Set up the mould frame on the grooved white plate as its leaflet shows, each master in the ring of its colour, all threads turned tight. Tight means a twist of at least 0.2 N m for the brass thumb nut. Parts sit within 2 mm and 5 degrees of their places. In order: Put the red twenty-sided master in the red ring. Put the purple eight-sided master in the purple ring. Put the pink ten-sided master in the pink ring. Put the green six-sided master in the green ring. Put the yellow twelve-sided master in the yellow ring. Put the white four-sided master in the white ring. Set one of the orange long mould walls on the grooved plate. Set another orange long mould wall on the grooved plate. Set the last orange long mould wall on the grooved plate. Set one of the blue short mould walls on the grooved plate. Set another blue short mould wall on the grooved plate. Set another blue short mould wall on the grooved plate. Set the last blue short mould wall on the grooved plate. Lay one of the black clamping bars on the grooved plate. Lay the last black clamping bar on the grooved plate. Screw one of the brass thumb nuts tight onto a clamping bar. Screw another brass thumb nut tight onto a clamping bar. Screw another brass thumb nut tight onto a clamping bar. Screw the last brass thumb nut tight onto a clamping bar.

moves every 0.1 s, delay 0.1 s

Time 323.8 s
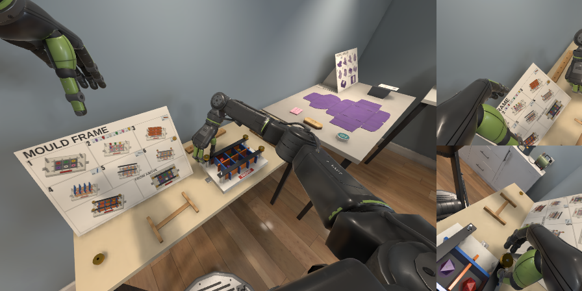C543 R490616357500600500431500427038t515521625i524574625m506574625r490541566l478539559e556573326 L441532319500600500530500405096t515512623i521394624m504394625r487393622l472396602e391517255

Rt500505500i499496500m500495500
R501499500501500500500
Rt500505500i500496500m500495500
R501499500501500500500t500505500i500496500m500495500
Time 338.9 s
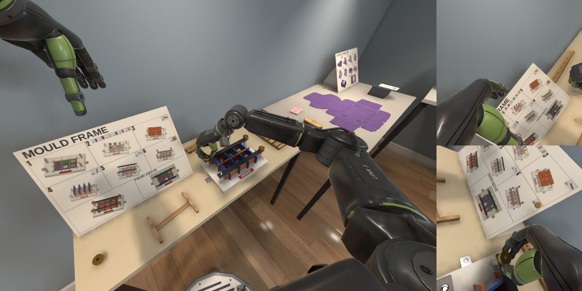C543 R490616358499600501403499523014t511533624i525565625m506559624r490543556l478542551e581572320 L441532319500600500530500405096t515512623i521394624m504394625r487393622l472396602e391517255

R499498496500516500500
R499498496500519500500
R499498496500518500500
R497498493499511500500
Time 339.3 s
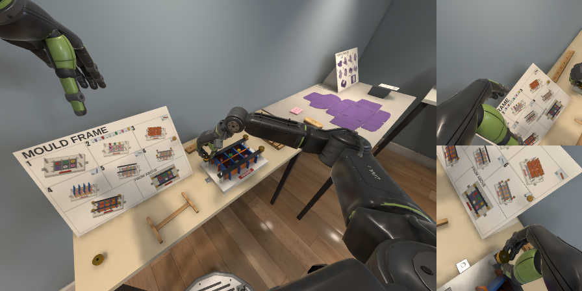C543 R491616359499600502410498544011t513534623i524565625m506556622r490543556l478542551e583572319 L441532319500600500530500405096t515512623i521394624m504394625r487393622l472396602e391517255

R496498493i497480492m499498499
Ri497478492m500503502
hold
Rt512521491i497483494
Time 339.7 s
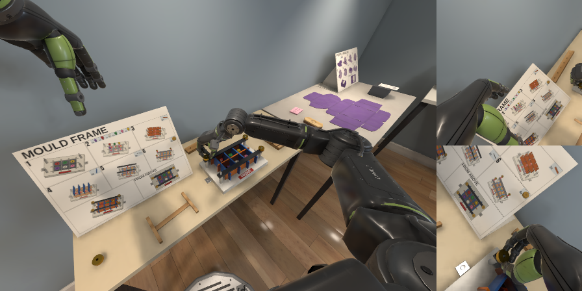C543 R491616359499600502413499550008t513535623i524565625m506552620r490543556l478542551e583572319 L441532319500600500530500405096t515512623i521394624m504394625r487393622l472396602e391517255

R495498493499500499500t505507498i498494498m500499499
R495497493499500498500t500499500i500501500
Rt501497500i500503500m500501499
R496498494500496500500t502495500i500505500m500504500
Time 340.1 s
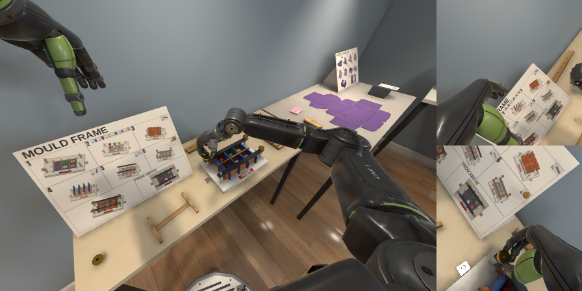C543 R491616359501600501413500550011t511534623i524567625m506552620r490543556l478542551e582571320 L441532319500600500530500405096t515512623i521394624m504394625r487393622l472396602e391517255

R496498494499481500500t504486500i500512500m500517503r500498503l501498502
R496499494499466499500t504485501i500507500m501522505r501497504l501498505
R495499495499458500500t502491501i500501500m501527507r500498506l500499504
R494501494498455500500t501498501m502528507l500499503
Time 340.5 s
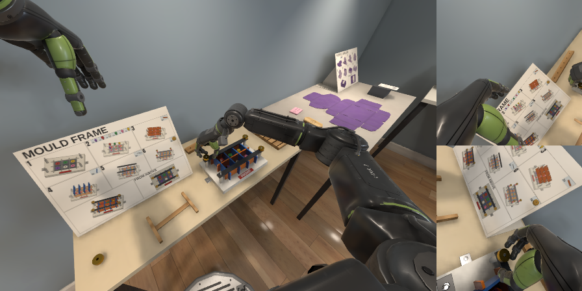C543 R490615359501600501402501519035t515520624i523576625m505564621r490540560l479540554e581571321 L441532319500600500530500405096t515512623i521394624m504394625r487393622l472396602e390517255

R498499499499456500500m501511502l500500502
R500499499499456500500m500496500r500500502
R501499499500456500500t500501500m500491500r500500502l500500502
R501498499500458500500r500500502e455490508
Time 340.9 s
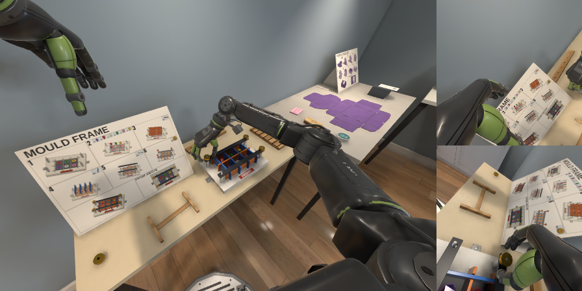C543 R490616358501600500412501453041t515520625i523574625m507578626r490540563l478540557e568573324 L441532319500600500530500405096t515512623i521394624m504394625r487393622l472396602e391517256

R500498499500473500500r500500502l500500502
R500498499500490500500l501500501
Rl501500501
hold
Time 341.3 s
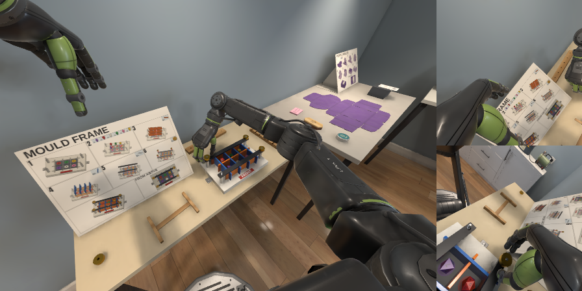C543 R490616358500600500432501427038t515520625i523574625m507574626r490540566l478539559e556571326 L441533319500600500530500405096t515512623i521394624m504394625r487393622l472396602e391517255

hold
hold
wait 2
R501500499t500505500i500495500m500494500
R501501499501500501500
